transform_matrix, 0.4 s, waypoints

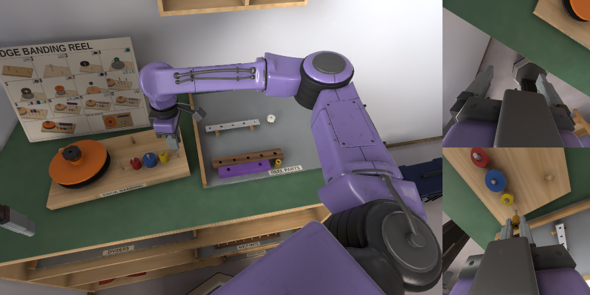R 521 -126 901, 0 0 -100, 83 -56 0, 17. L 428 276 950, 0 0 -100, 0 -100 0, 94. Base. Head -31 52. Camera 114 -39 1383, 52 -32 -79, -52 -85 0
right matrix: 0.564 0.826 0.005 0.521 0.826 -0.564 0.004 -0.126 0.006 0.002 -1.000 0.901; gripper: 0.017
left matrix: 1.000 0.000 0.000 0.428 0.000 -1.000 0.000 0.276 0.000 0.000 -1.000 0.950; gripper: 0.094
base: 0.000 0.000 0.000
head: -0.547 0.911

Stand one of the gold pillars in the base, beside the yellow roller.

right matrix: 0.564 0.826 0.006 0.521 0.826 -0.564 0.003 -0.126 0.005 0.003 -1.000 0.889; gripper: 0.000
left matrix: 1.000 0.000 0.001 0.429 0.000 -1.000 0.000 0.276 0.001 0.000 -1.000 0.950
head: -0.549 0.910
